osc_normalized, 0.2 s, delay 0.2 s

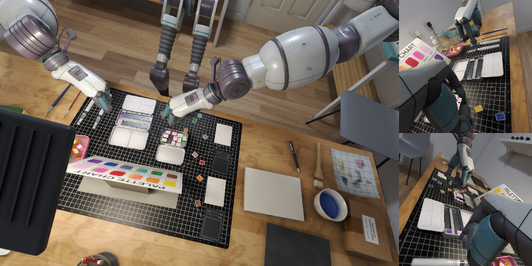R 615 -121 64, 6 20 -98, 32 93 21, 0, tips 29 55 100, 26 60 154, 8 54 93. L 576 125 56, -7 -9 -99, -58 81 -4, 7, tips 24 -38 133, 26 -78 135, 9 -54 93. Base. Camera 947 177 654, -49 5 -87, -21 96 17

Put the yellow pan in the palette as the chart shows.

[0.000, 0.000, 0.000, 0.000, 0.000, 0.000, 1.00, 0.000, 0.000, 0.000, 0.000, 0.000, 0.000, 0.000, 0.000, 0.000, -0.017, -0.018, -0.114, 0.000, 0.000, 0.000, 0.87, 0.000, 0.000, 0.000, 0.000, 0.000, 0.000, 0.000, 0.000, 0.000, 0.000, 0.000, 0.000]
